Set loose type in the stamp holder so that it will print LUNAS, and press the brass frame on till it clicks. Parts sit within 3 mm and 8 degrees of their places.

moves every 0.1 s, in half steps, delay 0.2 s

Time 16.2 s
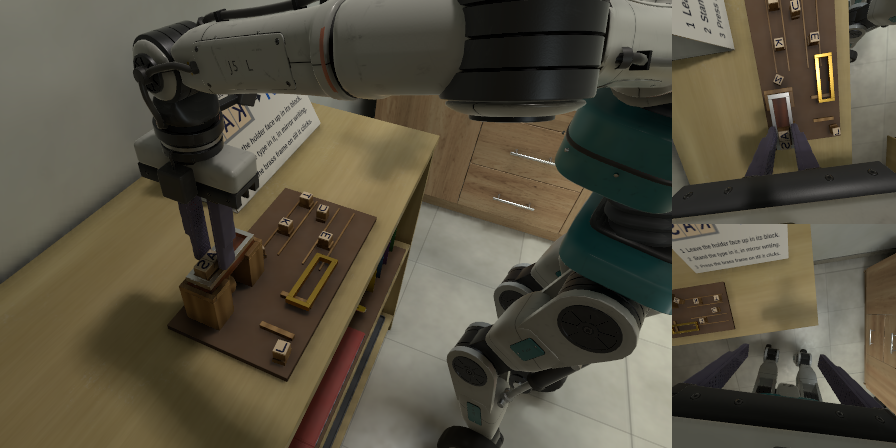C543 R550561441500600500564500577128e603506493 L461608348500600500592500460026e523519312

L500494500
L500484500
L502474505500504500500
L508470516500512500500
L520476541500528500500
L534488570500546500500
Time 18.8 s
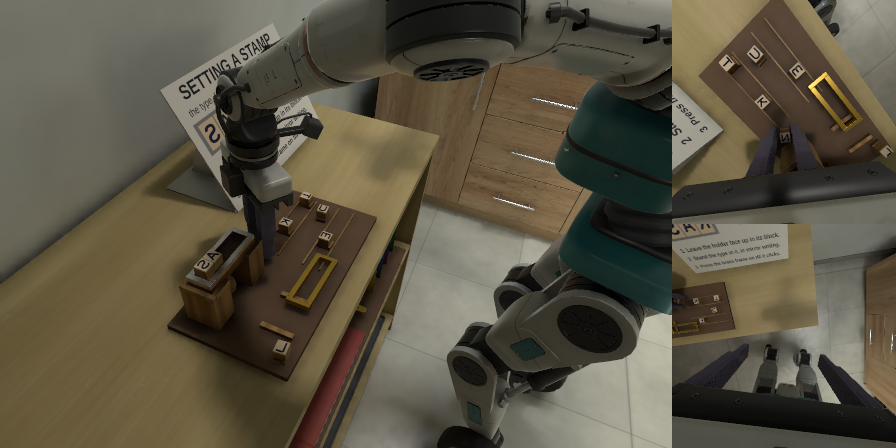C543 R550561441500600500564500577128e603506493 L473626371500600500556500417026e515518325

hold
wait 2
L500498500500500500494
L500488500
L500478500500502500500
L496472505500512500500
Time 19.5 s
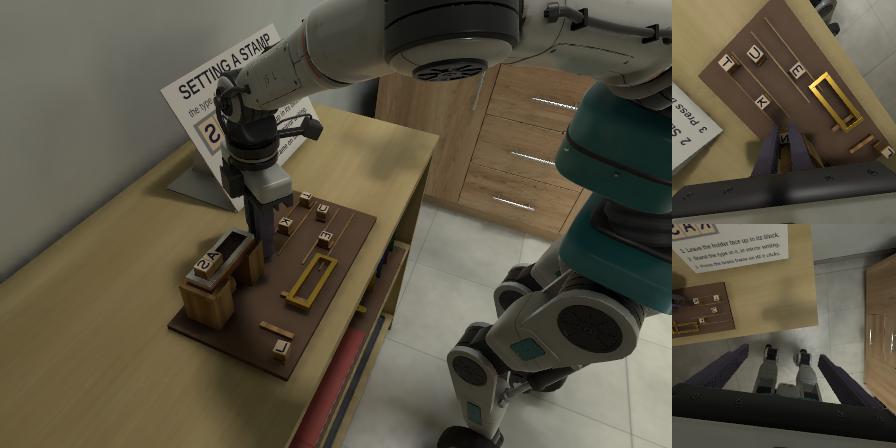C543 R550561441500600500564500577128e603506493 L473626371500600500556500417017e516518325

L491472511500526500500
L486490518500540500500
L485510520498548499500
L486524518500540500500
L490526513502528501500
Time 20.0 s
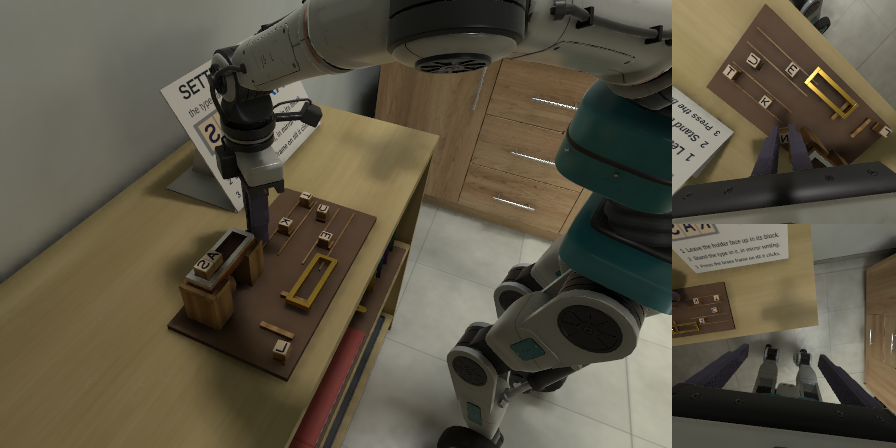C543 R550561441500600500564500577128e603506493 L471621374500600500535500406017e514517328

L495520507502516501500e494500515
L497510503e497492514
L498506499e497492512
Le498492510
L500502500
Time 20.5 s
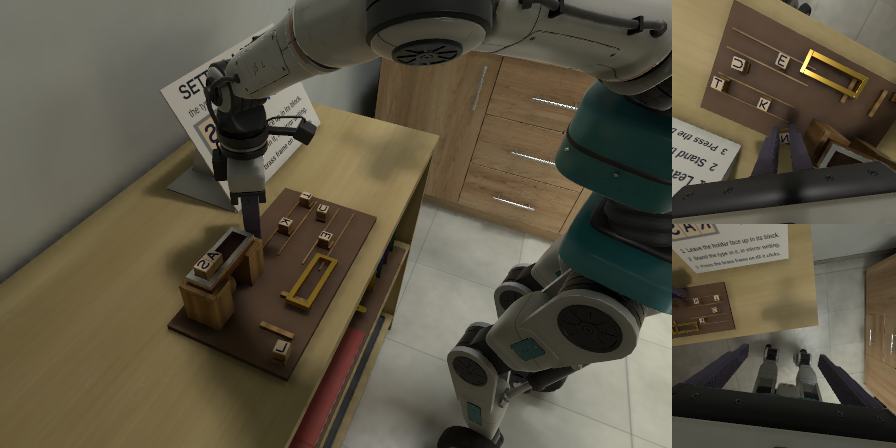C543 R550561441500600500564500577128e603505493 L469626377500600500517500402017e513517332

hold
hold
L500502500500500500513
hold
hold
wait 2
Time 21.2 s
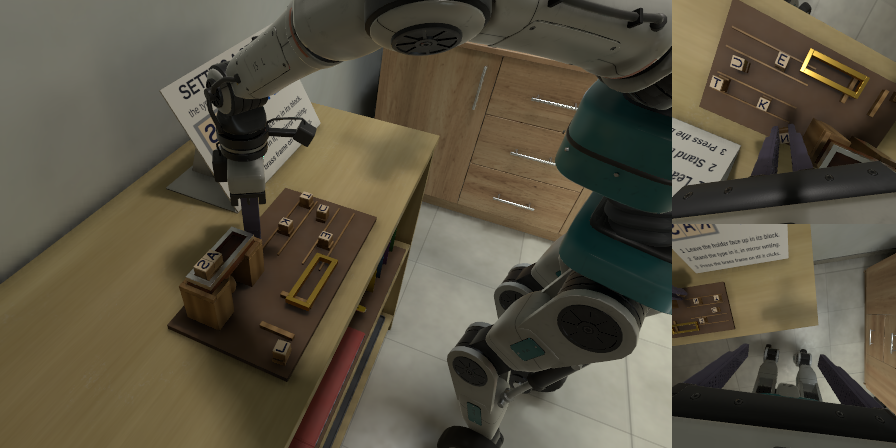C543 R550561441500600500564500577128e603505493 L469627376500600500518500402017e512516333

hold
L500492500
L500482500
L500476500500490500500
L500472500500474500500
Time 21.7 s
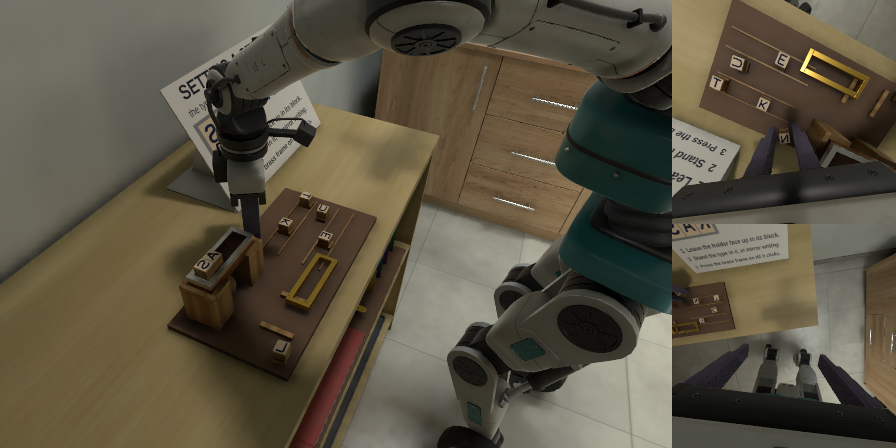C543 R550561441500600500564500577128e603505493 L469626376500600500518500402030e513516332

L497476501500452500500
L496490500500428500500
L495498502498408499500
L495500502500394500500
L495500502500390500500
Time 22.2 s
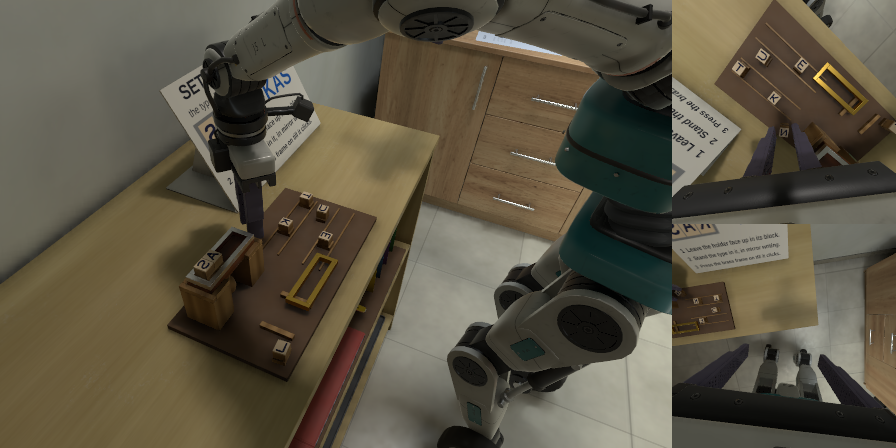C543 R550561441500600500564500577128e603505493 L468621377500600500566500425030e513512333

L495500502500394500500e498482525
L495500502500406500500
L495500502500424500500
L496500500500448500500
L498500499500474500500
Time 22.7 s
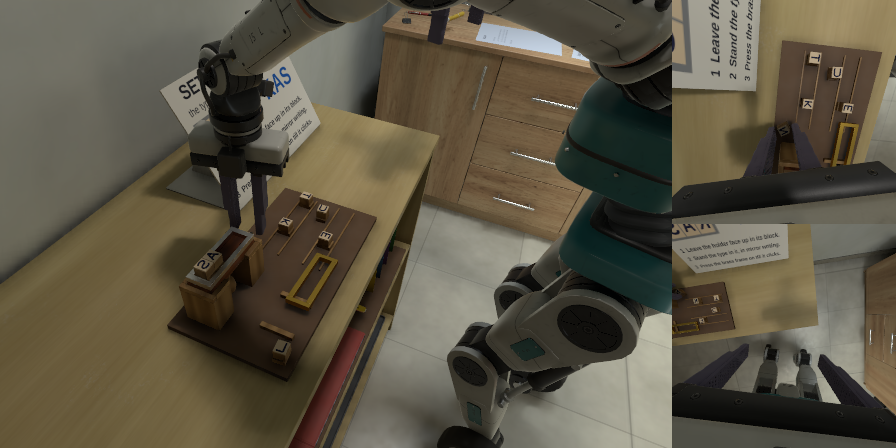C543 R550561441500600500564500577128e603505493 L467621377500600500600500500030e513509338

L501500498500492500500
hold
L500500500
hold
hold
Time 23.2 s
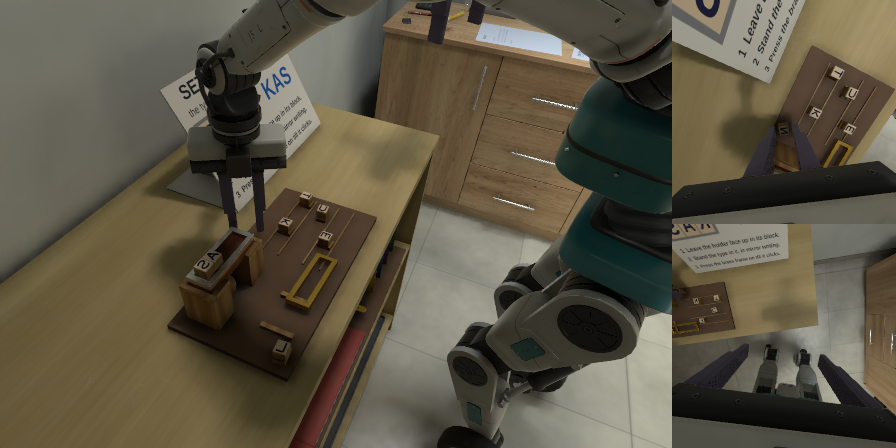C543 R550561441500600500564500577128e603505493 L466621377500600500598500518030e513508339

hold
L500510500500498500500
L500518500
L500524500500498500500
L500524500e495506513
L500516500
L500510500500500500483
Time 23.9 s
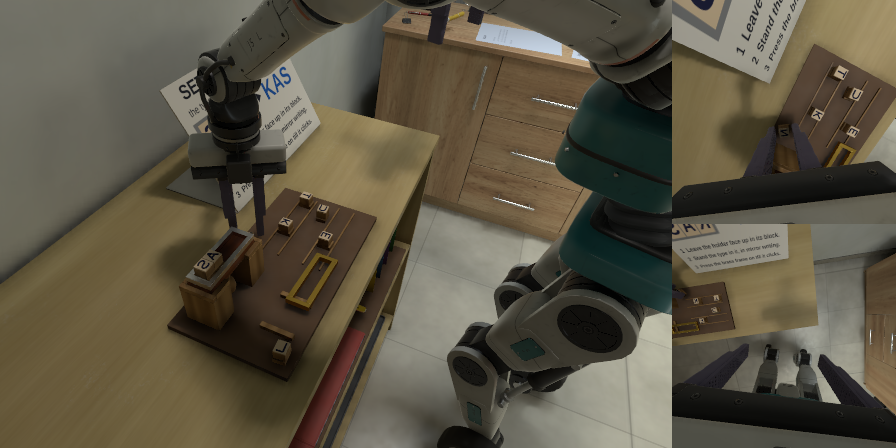C543 R550561441500600500564500577128e603505493 L466625377500600500598500519030e512510341

hold
hold
hold
hold
hold
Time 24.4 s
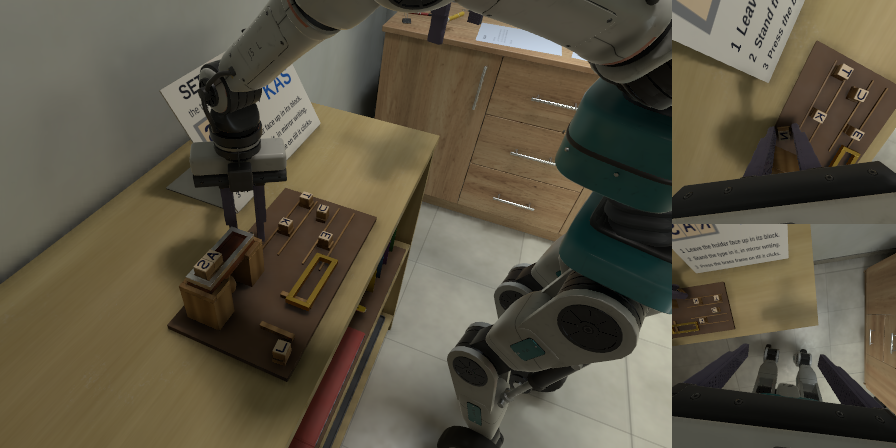C543 R550561441500600500564500577128e603505493 L466627377500600500598500519018e511511342

L500496500
L500478500500500500494
L498456499
L499430493500504500500
L499412482500512500500
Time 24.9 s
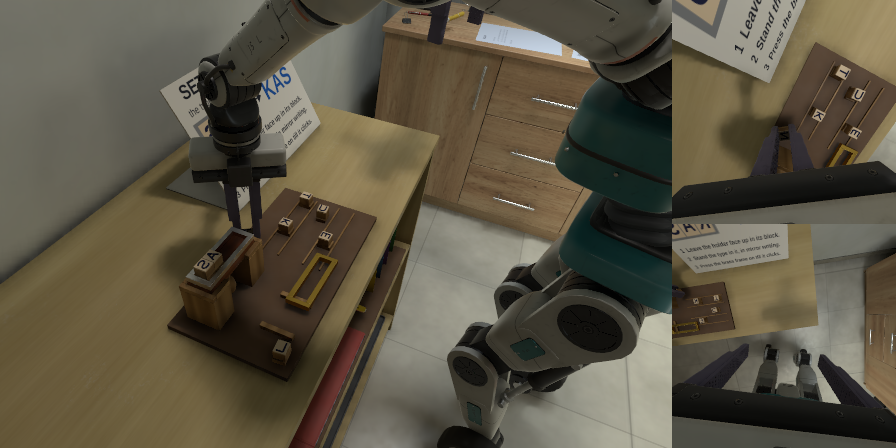C543 R550561441500600500564500577128e603505493 L466622377500600500598500519018e513508340

L495414455501532498500
L493430428499552497500e532492433
L490462414498562499500e529508434
L490488414498560499500
L490504433498546499500
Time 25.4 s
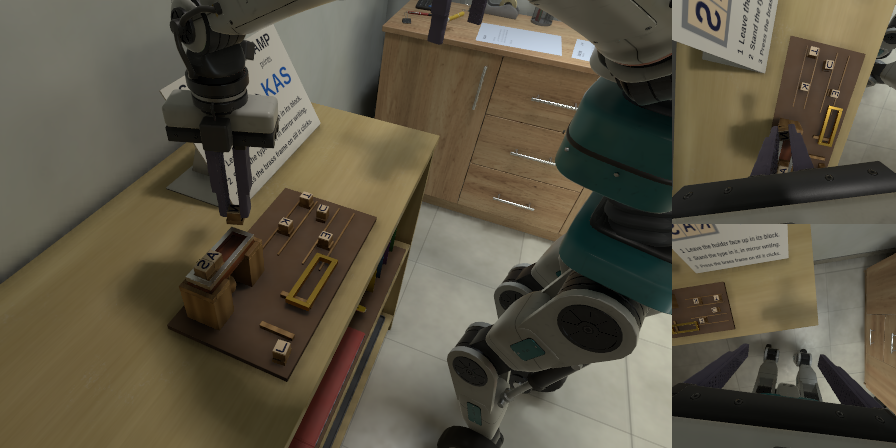C543 R550561441500600500564500577128e603506493 L464602363500600501599500484018e521505323

L493508458498528499500
L497508481497512501500
L500506496499504502500
L500504500
hold
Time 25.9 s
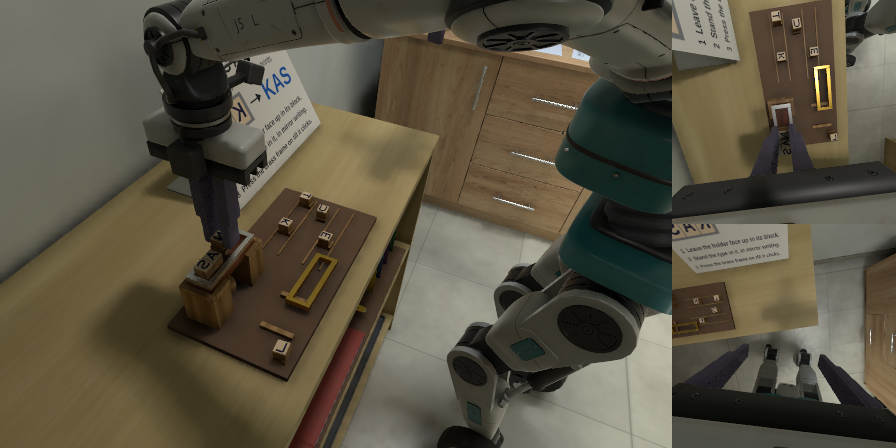C543 R550561441500600500564500577128e603505493 L463604353500600500592500461018e523509317

hold
hold
L499504497
L498508495
L499510497
L500510500
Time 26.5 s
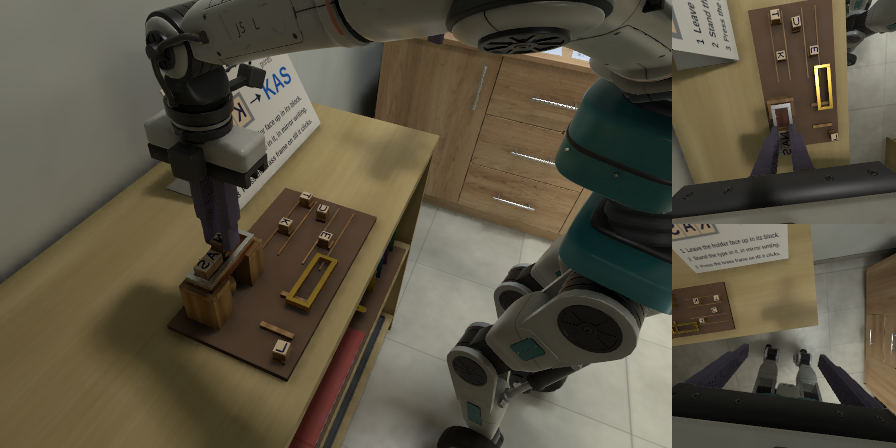C543 R550561441500600500564500577128e603505493 L463605352500600500592500461018e523510317

L500510500
L501510498
L499508497
L498506499
L500502500
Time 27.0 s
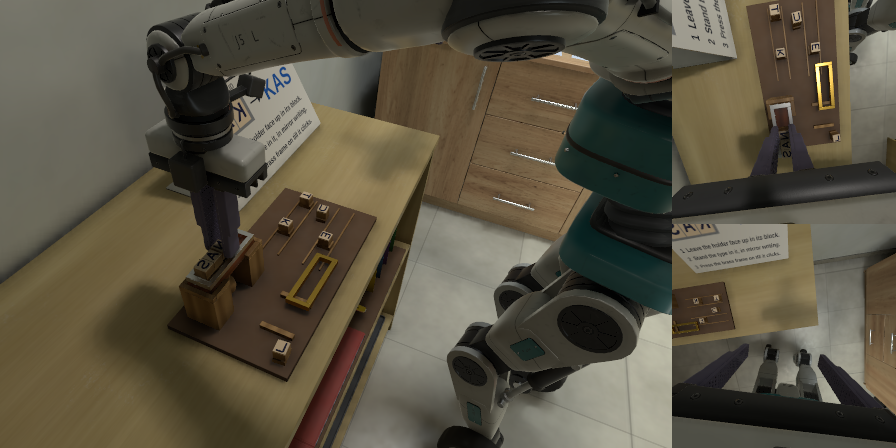C543 R550561441500600500564500577128e603505493 L463608352500600500592500461018e522511317

hold
hold
L500502500500500500512
hold
hold
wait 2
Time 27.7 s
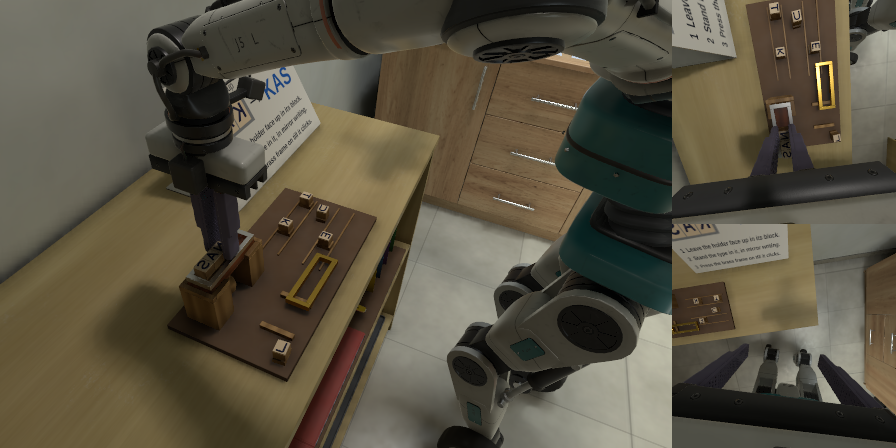C543 R550561441500600500564500577128e603506493 L463608352500600500592500461020e522511317

hold
L500494500
L500482500
L503474503500496500500
L509472510500488500500
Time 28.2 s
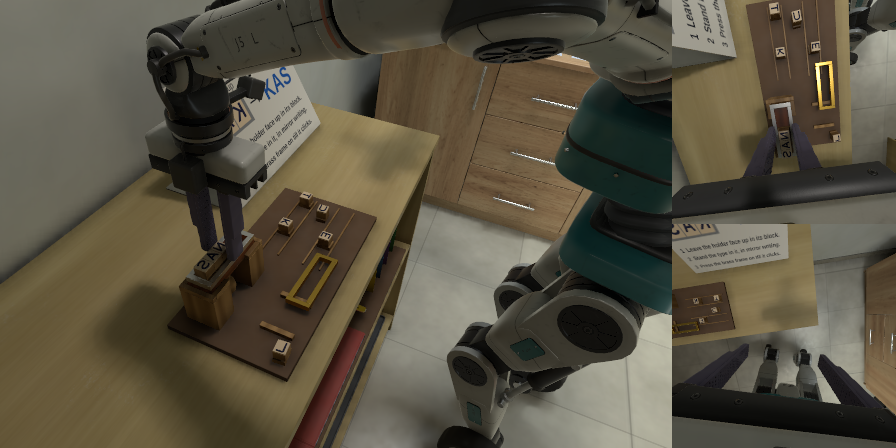C543 R550561441500600500564500577128e603505493 L463605352500600500592500461030e523510316

L522478526500472500500e505472509
L537488547501450498500
L553504565500428500500
L565518578500412500500e496454546
L571528585500402500500e491452565
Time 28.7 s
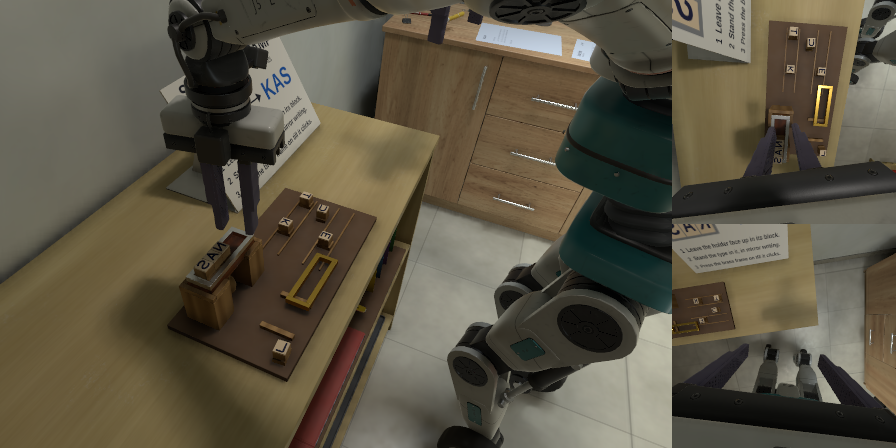C543 R550561441500600500564500577128e603505493 L471602362499600500600501496030e524503319

L573538590501398498500e486456583
L573544590503400499500
L570544582503406499500e484484582
L563542573503416499500e480508559
L548538558502434501500e479520537
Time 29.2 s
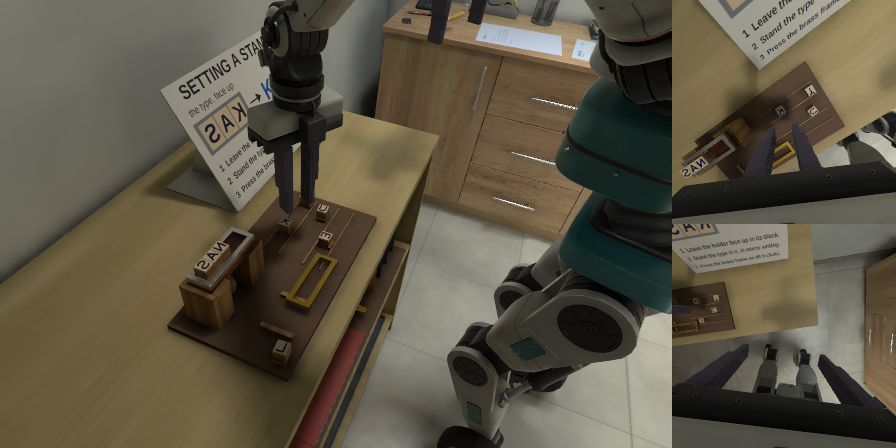C543 R550561441500600500564500577128e603505493 L490613385500600499564501577030e521492342

L531530541502454501500e480524522
L515522521503476499500e486522507
L503516508e490522494
L499508502e494516489
L500504500500500500500e496510490
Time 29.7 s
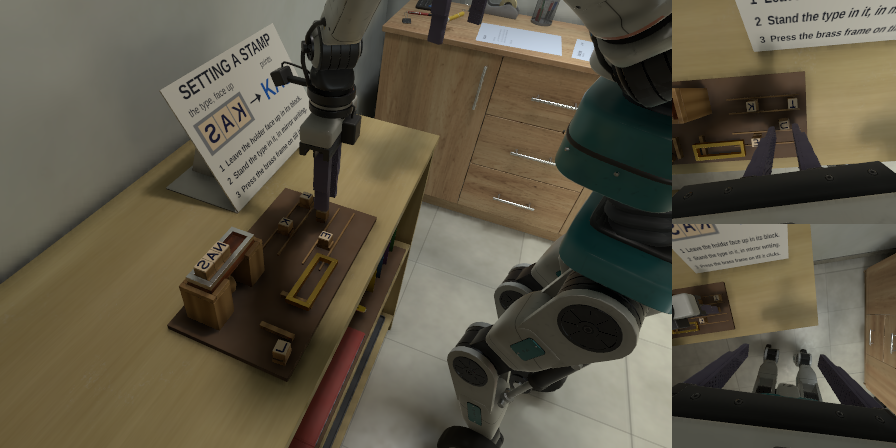C543 R550561441500600500564500577128e603505493 L498620395500600500532500595030e516497348

hold
L500500500
hold
hold
L500508500
L500518500500498500500e493518497
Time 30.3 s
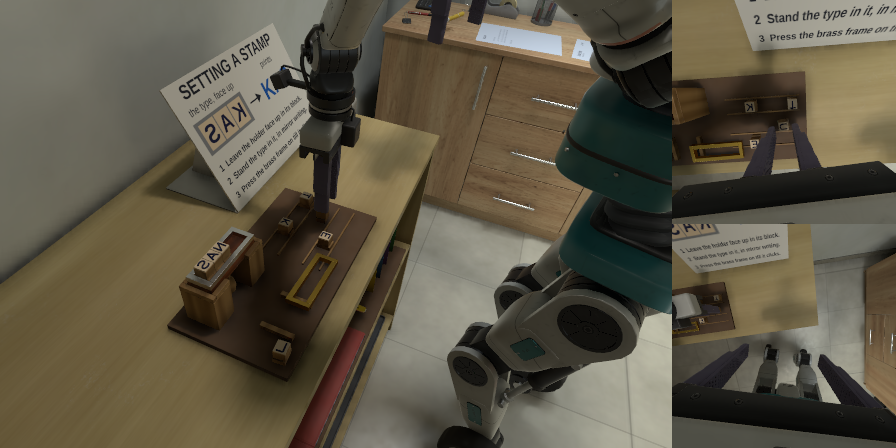C543 R550561441500600500564500577128e603505493 L498621395500600500532500595030e516499346

L500524500e489524495
L500524500e490522498
L500518500
L500510500500500500483
hold
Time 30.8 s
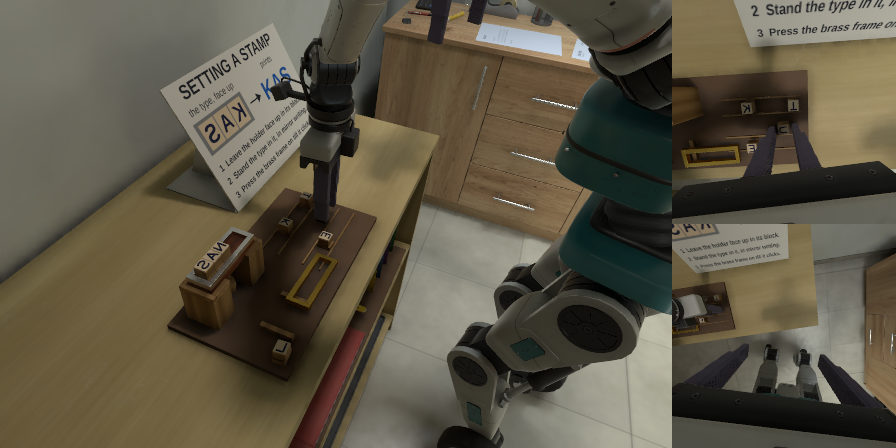C543 R550561441500600500564500577128e603506493 L498626395500600500532500595030e513504346

hold
L500500500
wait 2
L500498500500500500494
L497480497500496500500
L491456490500488500500
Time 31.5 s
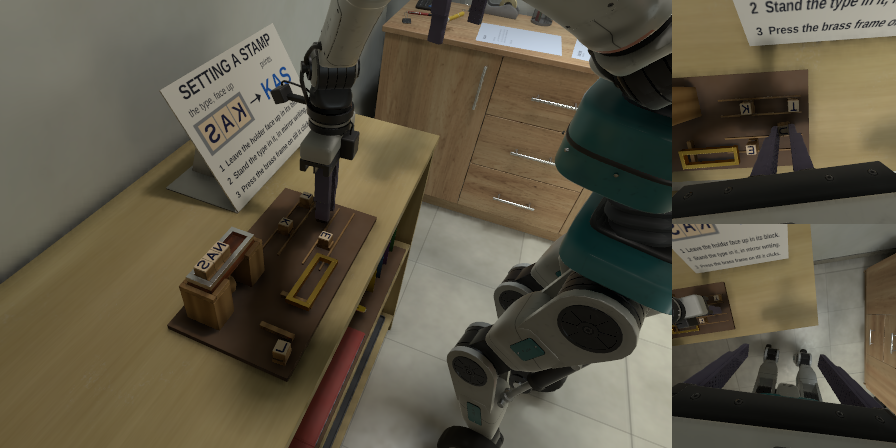C543 R550561441500600500564500577128e603505493 L498626395500600500532500595018e513504346

L474428468500466500500
L455410447500442500500
L438414429500420500500
L426430416498406499500e533480451
L420460409498398499500e521488470
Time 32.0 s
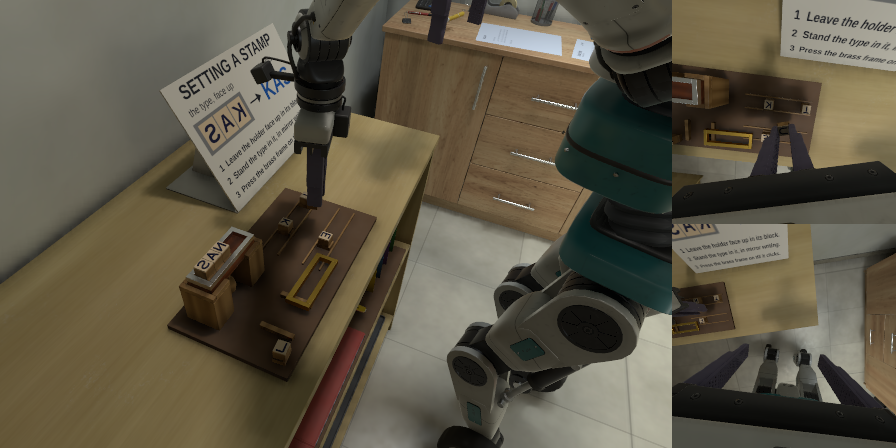C543 R550561441500600500564500577128e603506493 L490609386500600501499499600018e521497331

L418484409498396499500
L425500413498404499500
L437504427497418501500
L456506450497442501500
L473506470499466502500
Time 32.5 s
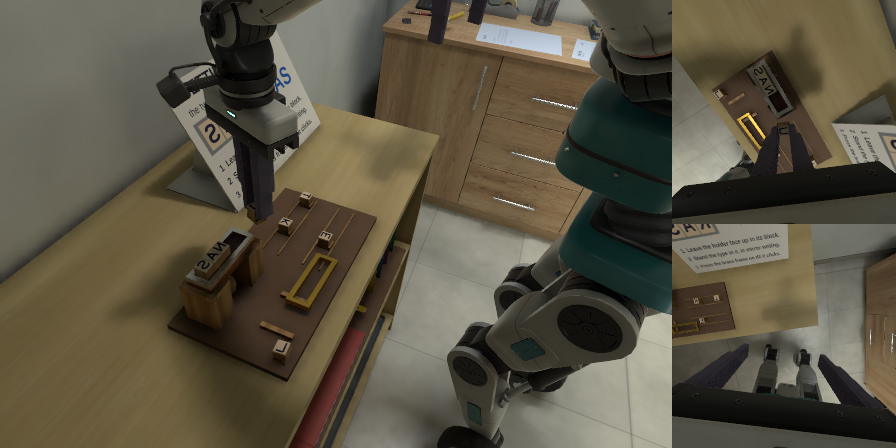C543 R550561441500600500564500577128e603505493 L470602363501600501420500560018e523498325

L486506486499484502500
L495506496
hold
hold
L500502500
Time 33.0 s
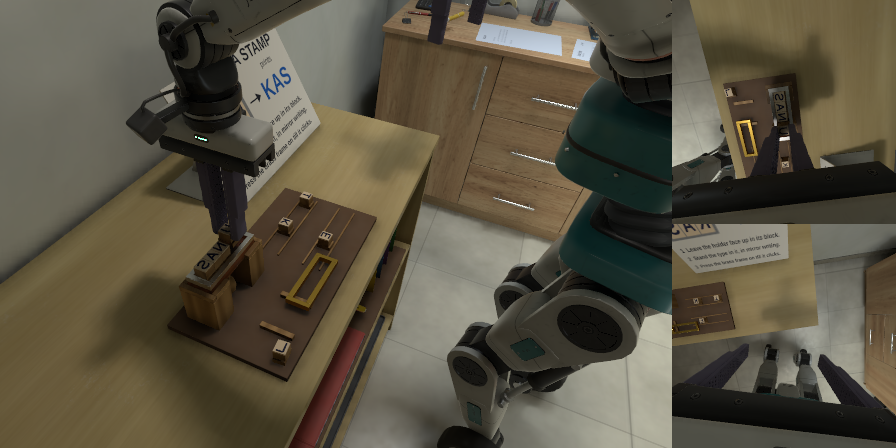C543 R550561441500600500564500577128e603505493 L465604357500600500408500539018e522500326

hold
hold
hold
L499502497
L498506495
L499510497
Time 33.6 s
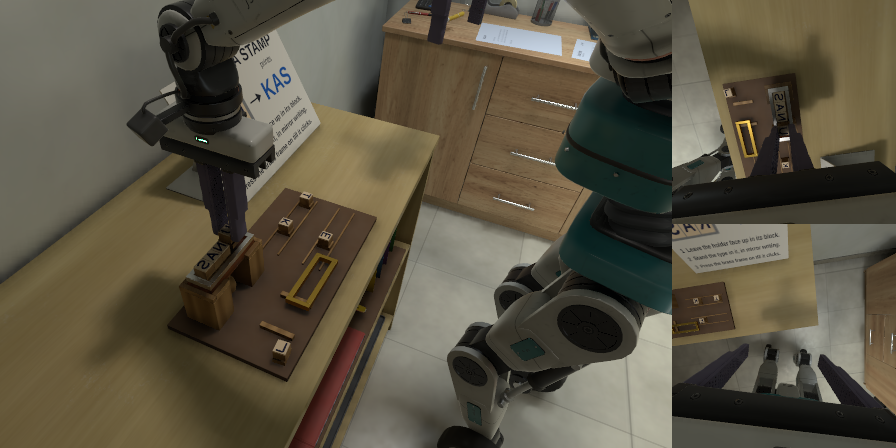C543 R550561441500600500564500577128e603505493 L465604357500600500408500539018e522500326

L500510500
L500510500
L498508499
L498508499
L500506500e498498506
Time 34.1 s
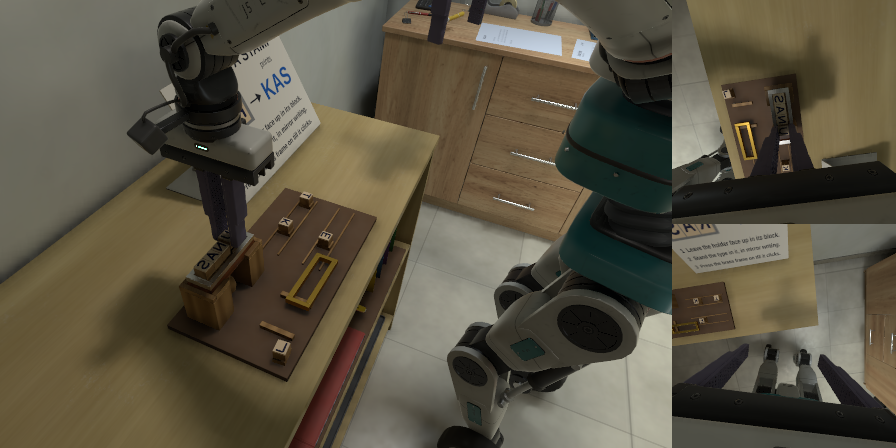C543 R550561441500600500564500577128e603505493 L465607356500600500408500539018e521501326

hold
L501502498
hold
hold
L501502498500500500512
hold
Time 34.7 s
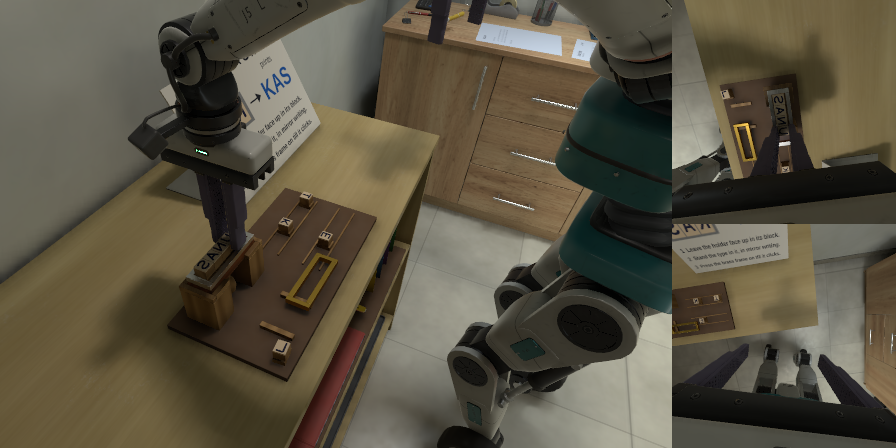C543 R550561441500600500564500577128e603505493 L464607356500600500408500539018e521501326

L500502500
hold
hold
hold
L500492500
L500482500
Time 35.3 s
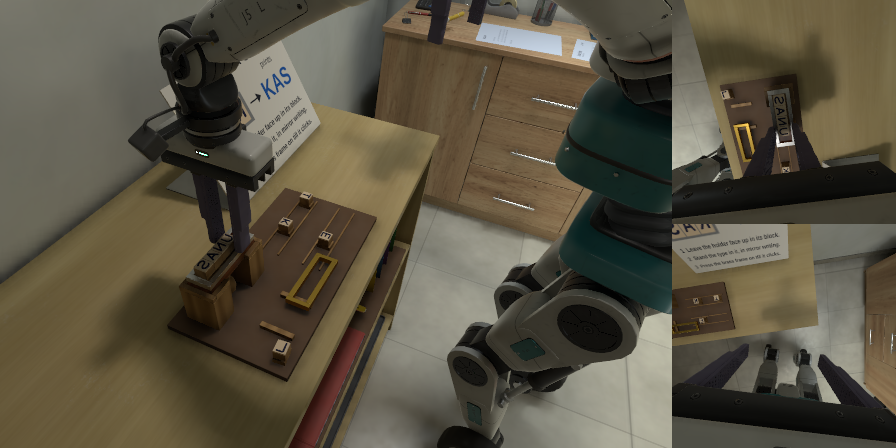C543 R550561441500600500564500577128e603505493 L464608356500600500408500539030e521501326

L502476496500506500500
L506472490500514500500
L517478474500534500500
L531488456500560500500e532502448
L543498437498584499500e544508434
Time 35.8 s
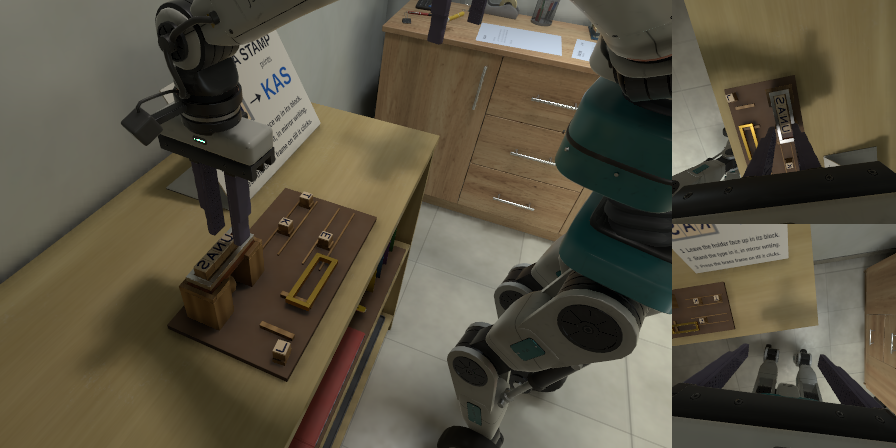C543 R550561441500600500564500577128e603505493 L467602352500600500417499557030e525499321

L552500426498600499500e555508429
L556510421499608497500e558504437
L556526421499608497500e552500452
L548546429498596499500
L539562442498578499500
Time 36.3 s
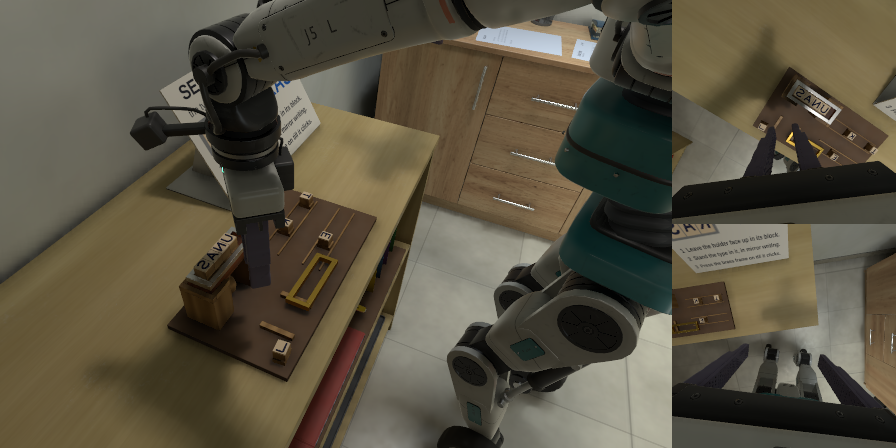C543 R550561441500600500564500577128e603506493 L480604334500600500489499599030e539501304

L527566459498552499500
L515558480498526499500
L505542493
L499524497500502500500
hold
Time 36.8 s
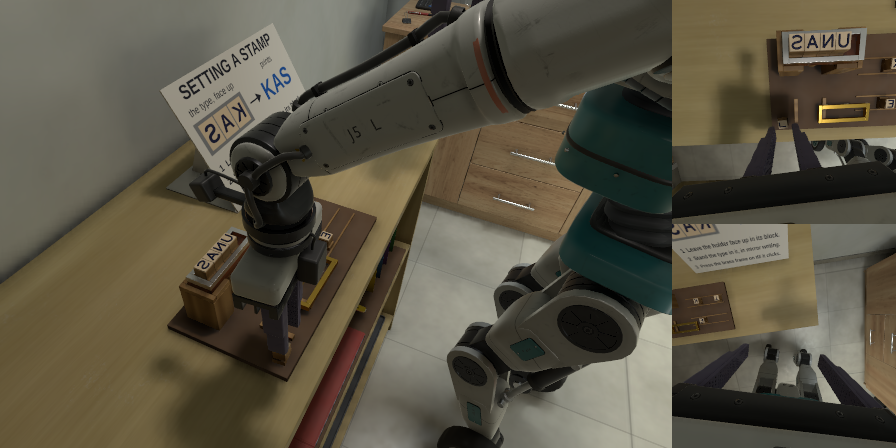C543 R550561441500600500564500577128e603506493 L486619325500600500530500595030e540506300

L500502500
hold
L500500500
hold
L500504500
L500512500
L500522500
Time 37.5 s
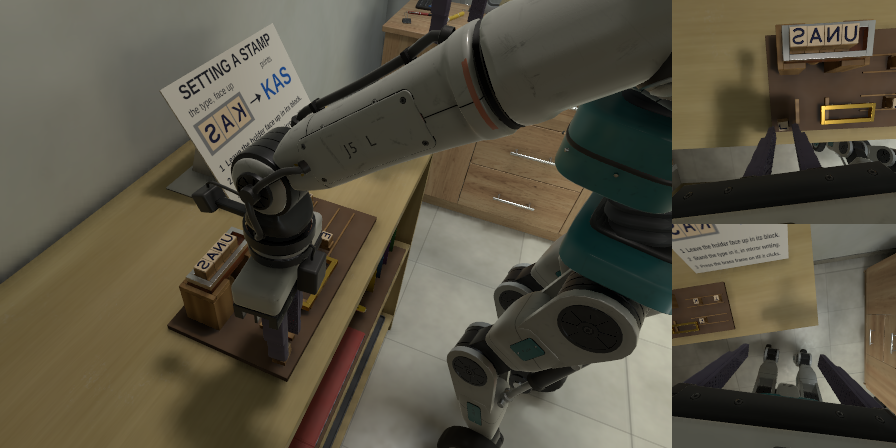C543 R550561441500600500564500577128e603505493 L486621325500600500531500595030e540507300

L500524500
L500520500
L500514500
L500508500500500500483
hold
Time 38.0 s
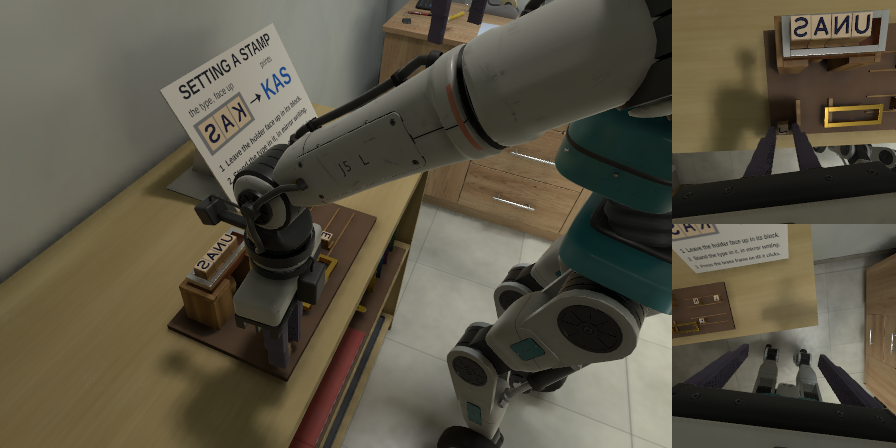C543 R550561441500600500564500577128e603505493 L486626325500600500531500595030e538510300

hold
hold
hold
hold
L494488509500490500494
L489466521500474500500
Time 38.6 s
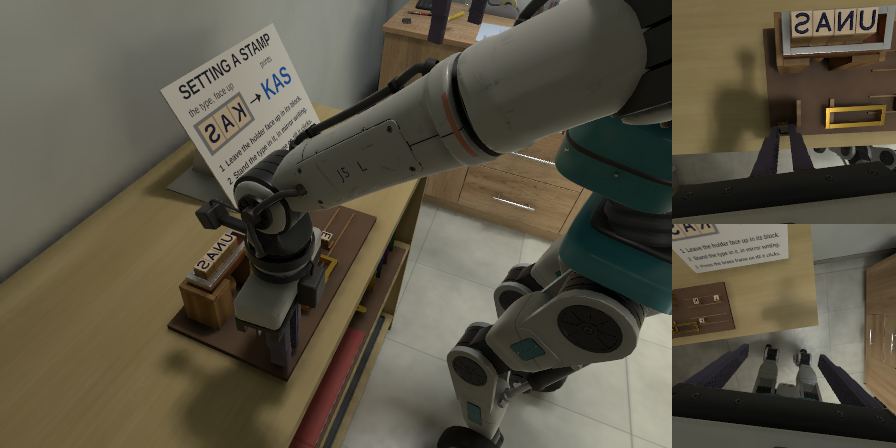C543 R550561441500600500564500577128e603506493 L486627325500600500531500595018e538511300

L479438541500452500500
L465412564500426500500e491480516
L457402580500406500500e479484526
L452406591500394500500e466490536
L452428593501392498500e456490549
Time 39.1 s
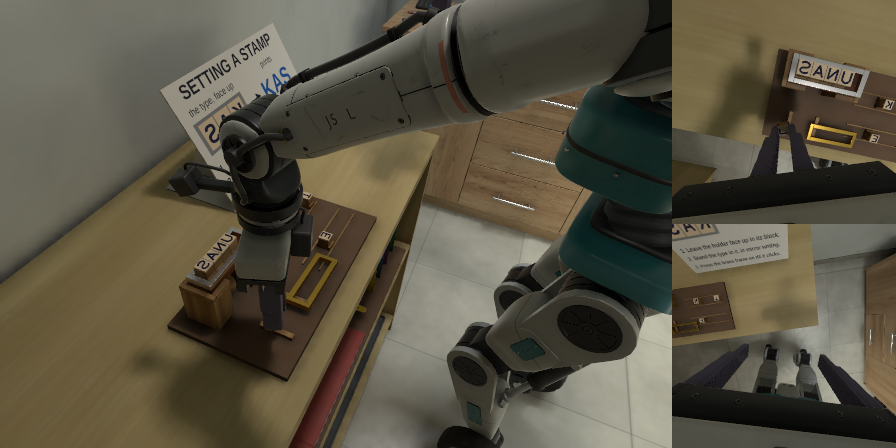C543 R550561441500600500564500577128e603505493 L479608338500600499476500597018e536506304

L452458591502396501500e451480567
L459490578504414502500e457480569
L470510559503438503500e467488556
L479520535501462503500
L490524513502484501500
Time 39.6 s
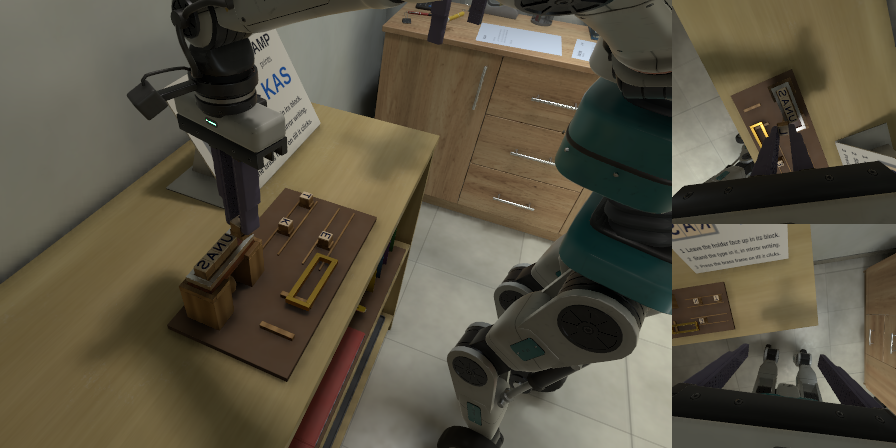C543 R550561441500600500564500577128e603505493 L468599359501600499412501547018e524502320

L497522503502496501500
L500516500
L500508500
hold
hold
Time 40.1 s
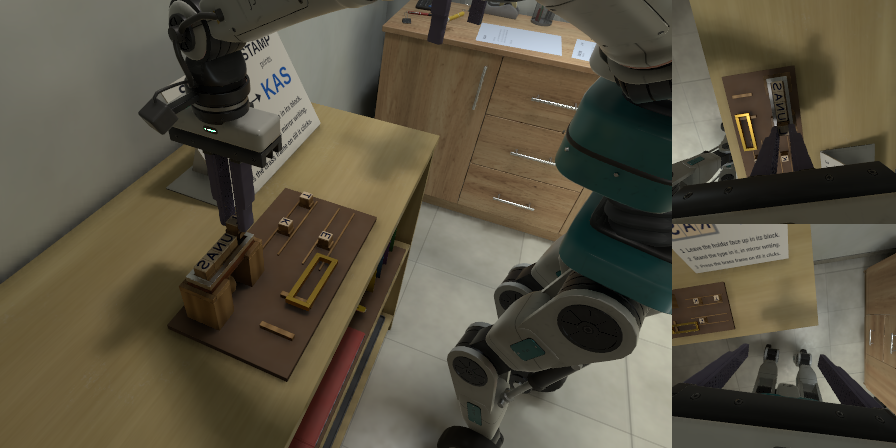C543 R550561441500600500564500577128e603505493 L467604361500600500408500540018e522504323

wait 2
L499504497
L498508495
L497510497
L498510499
L500508500
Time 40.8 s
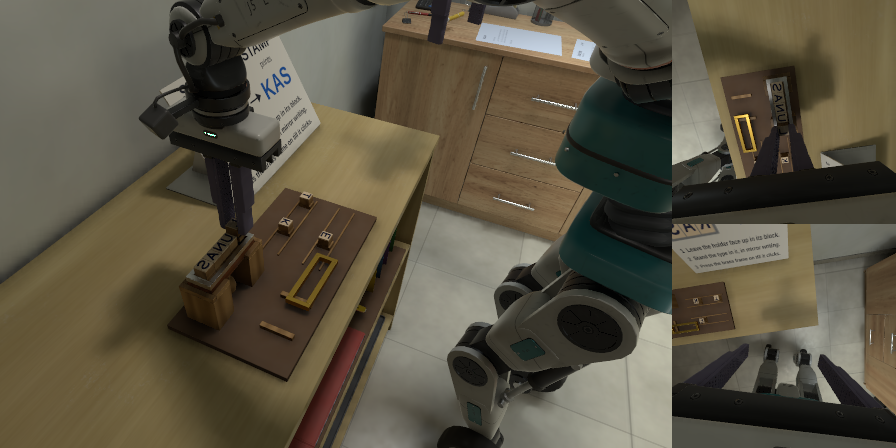C543 R550561441500600500564500577128e603505493 L466605361500600500408500540018e521504323

L500508500
L500508500
L500506500
hold
hold
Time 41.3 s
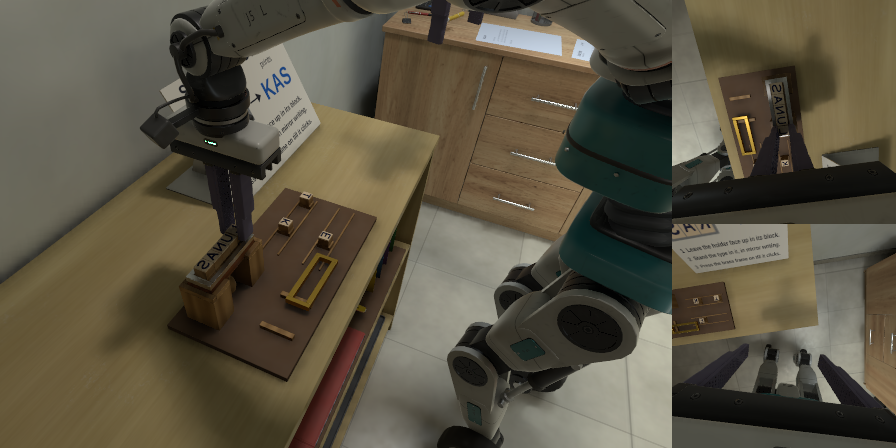C543 R550561441500600500564500577128e603505493 L466608361500600500408500540018e521505323

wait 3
L503502499
hold
L501502498500500500500
L500502500
L500502500500500500512
hold
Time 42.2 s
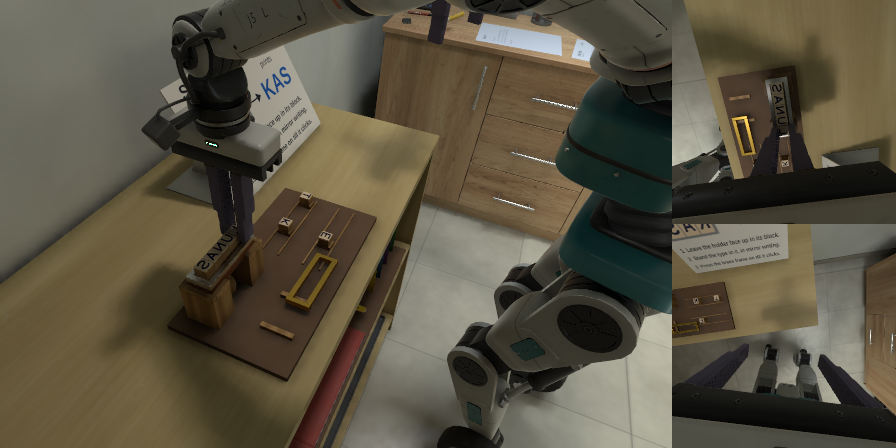C543 R550561441500600500564500577128e603505493 L466608360500600500408500540018e521505322

hold
hold
hold
hold
L500496500500500500540
L500484500500500500540
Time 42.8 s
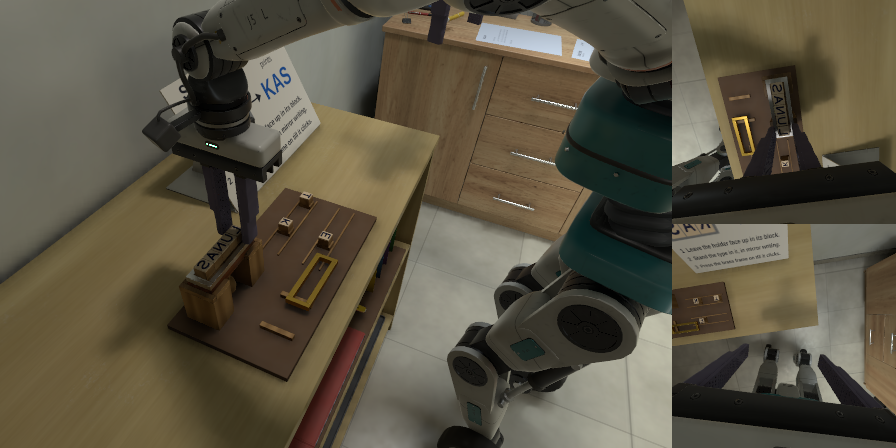C543 R550561441500600500564500577128e603505493 L466608360500600500408500540030e521505322

L503468499500504500540
L513452499500522500540
L528446496498544499528
L542460493497566501500e530490465
L553478491497586501500e532498459
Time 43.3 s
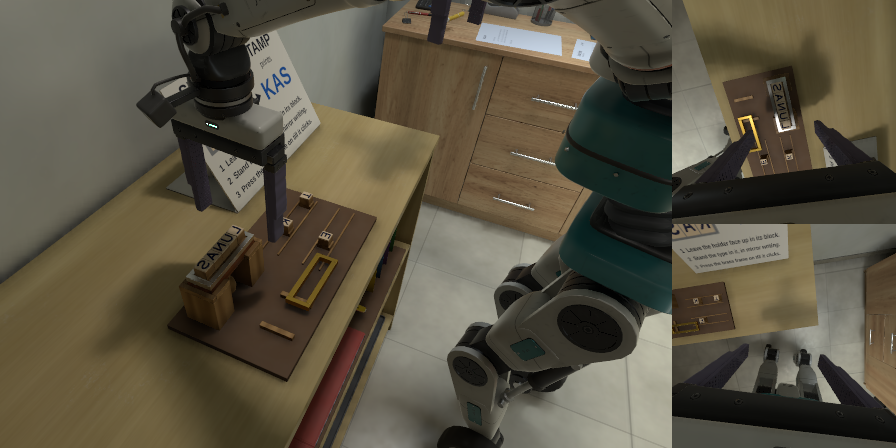C543 R550561441500600500564500577128e603505493 L470597360500600500420500560119e525503318

L562494491496600498500
L567508490494606498500
L564536491494604498500e520520467
L559562492494596498500e511520479
L548580494497580497500e498526488
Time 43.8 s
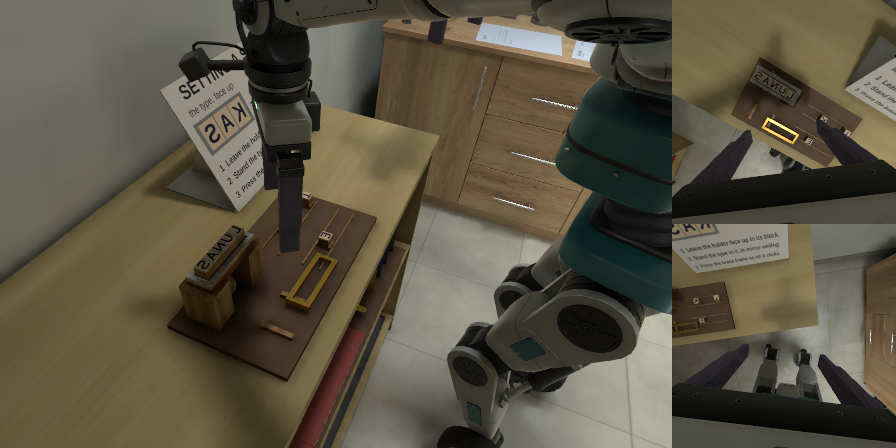C543 R550561441500600500564500577128e603505493 L486599358498600497493503600119e533505307

L536584495497560497500
L523574496499534497500
L510556497500512500500
L501534498500502500500
L499516502
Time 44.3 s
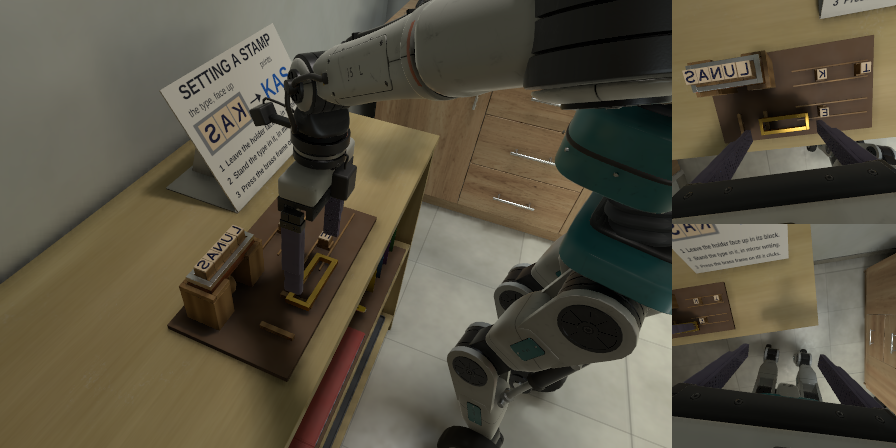C543 R550561441500600500564500577128e603505493 L494619357498600496540504592119e531514305

hold
L500502500
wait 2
L498510499
L499520497
L501526498
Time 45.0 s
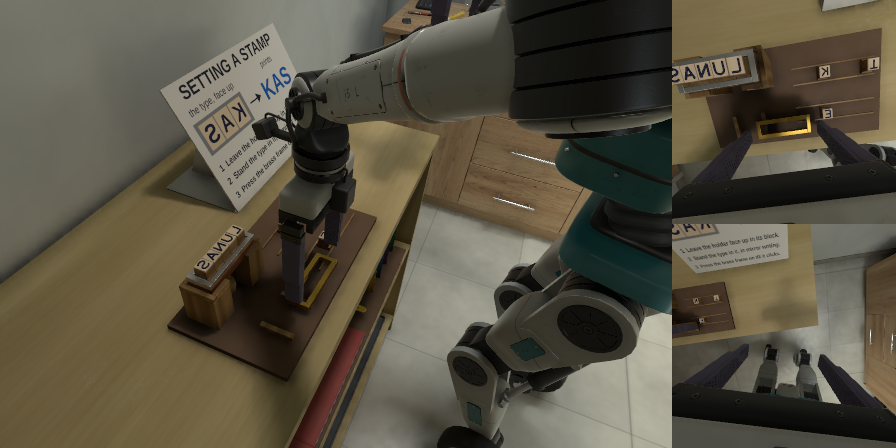C543 R550561441500600500564500577128e603505493 L494621357498600496540504592119e530517304

L500526500
L498520499
L500514500499500502479
hold
hold
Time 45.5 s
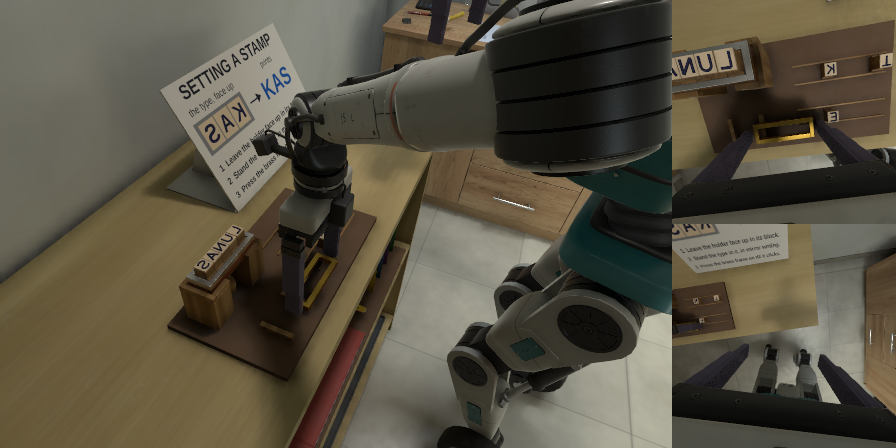C543 R550561441500600500564500577128e603505493 L494628356498600496539505592119e529522304

hold
L498496499
L494478500
L482452497501500498500
L449422492503500499500
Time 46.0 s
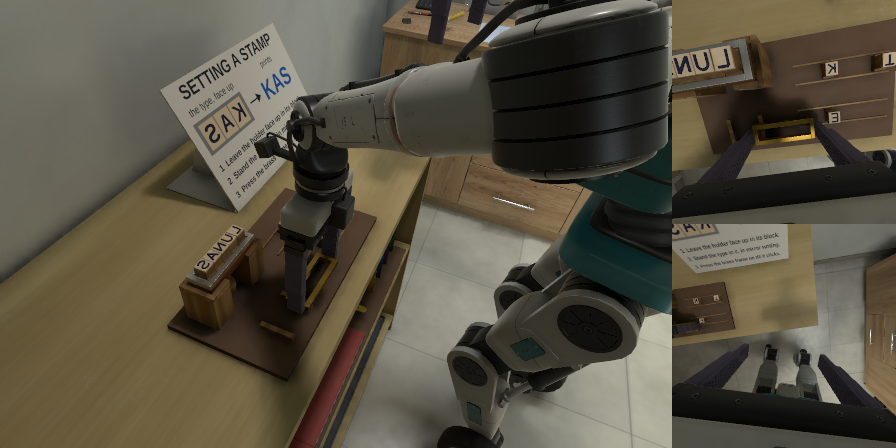C543 R550561441500600500564500577128e603505493 L493626356498600496539505592107e530521304

L415404485503500499500e503480503
L395402483503500497500e489500511
L391414482503500497500e472494532
L409448485503500499500
L432480492
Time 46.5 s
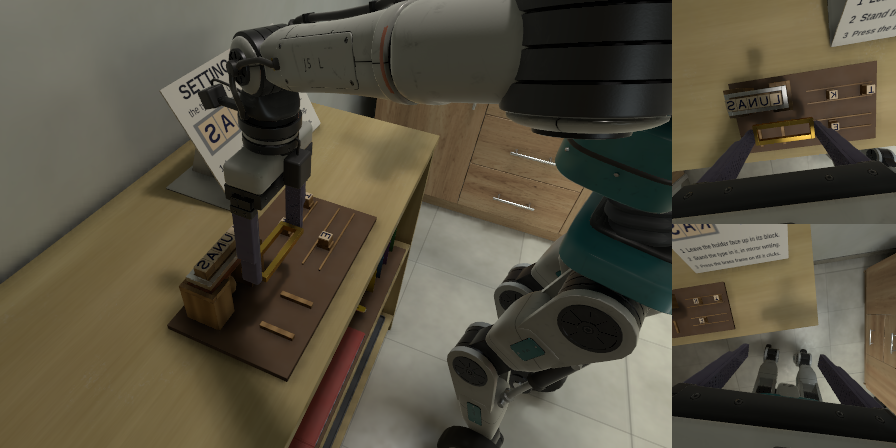C543 R550561441500600500564500577128e603505493 L474604353500600499539501592107e528516307

L463504496501500503500
L488516497
L498514499
L500508500
L500504500
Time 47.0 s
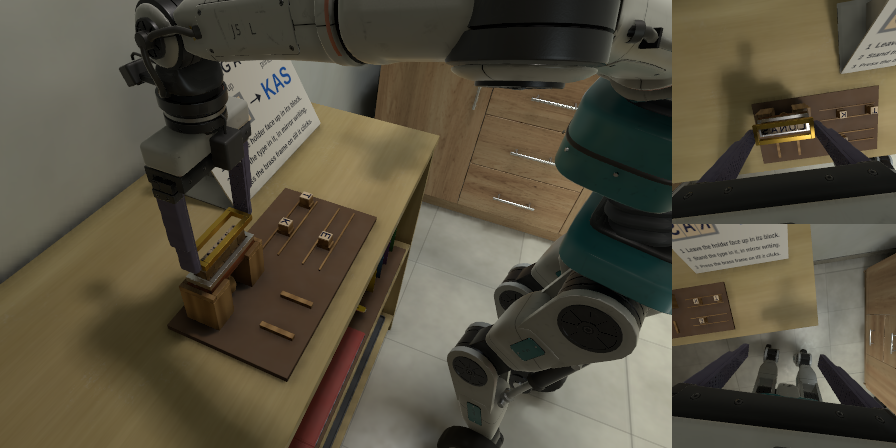C543 R550561441500600500564500577128e603505493 L462602351500600500540500592107e524514313

hold
hold
hold
L500500500
L500504500499500497500
L501506498
